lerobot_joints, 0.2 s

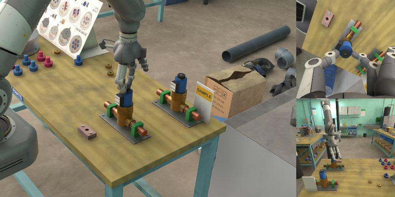R joints -7 37 5 96 -19 55 -27, 627 106 183, 0 0 -100, 89 45 0, 36, tips 0 -31 176, 30 122 159, 0 29 178, -30 125 157. Torso joints 874. Camera -273 -842 932, 62 58 -52, 71 -70 7
{"j1.pos": -6.8, "j2.pos": 36.5, "j3.pos": 5.1, "j4.pos": 96.4, "j5.pos": -19.1, "j6.pos": 55.3, "j7.pos": -27.3, "grip.pos": 24, "thumb_x.pos": 0.0, "thumb_y.pos": -30.9, "thumb_z.pos": 176.0, "index_x.pos": 30.3, "index_y.pos": 122.5, "index_z.pos": 159.0, "middle_x.pos": 0.0, "middle_y.pos": 28.7, "middle_z.pos": 178.1, "ring_x.pos": -30.3, "ring_y.pos": 124.6, "ring_z.pos": 156.6, "t1.pos": 874.0}

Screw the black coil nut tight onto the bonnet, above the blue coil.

{"j1.pos": -2.0, "j2.pos": 36.9, "j3.pos": 11.5, "j4.pos": 96.5, "j5.pos": -24.4, "j6.pos": 55.5, "j7.pos": -51.0, "grip.pos": 24, "thumb_x.pos": 0.0, "thumb_y.pos": -30.7, "thumb_z.pos": 175.9, "index_x.pos": 30.3, "index_y.pos": 124.9, "index_z.pos": 156.7, "middle_x.pos": 0.0, "middle_y.pos": 28.4, "middle_z.pos": 178.1, "ring_x.pos": -30.3, "ring_y.pos": 124.7, "ring_z.pos": 156.6, "t1.pos": 874.0}
